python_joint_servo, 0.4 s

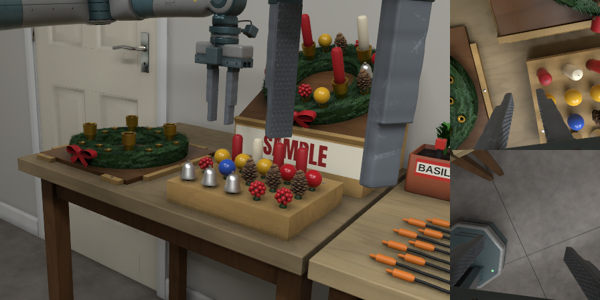R joints -19 124 26 120 -60 76 -140, 457 -394 268, 0 0 -100, 0 -100 0, 128. L joints 96 44 -92 94 -86 93 -100, 643 275 147, -1 1 -100, 50 -87 -1, 37. Torso joints 616. Base. Camera 244 -697 358, 38 89 -26, 92 -38 4
right.servo_j([-0.333, 2.172, 0.447, 2.098, -1.051, 1.335, -2.441])
right.gripper.move(0.128)
left.servo_j([1.671, 0.761, -1.597, 1.636, -1.495, 1.620, -1.742])
left.gripper.move(0.037)
torso.move(0.616)
base.move(0.000, 0.000, 0.000)

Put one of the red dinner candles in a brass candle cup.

right.servo_j([-0.331, 2.171, 0.447, 2.099, -1.050, 1.336, -2.441])
left.servo_j([1.660, 0.669, -1.597, 1.536, -1.507, 1.608, -1.727])
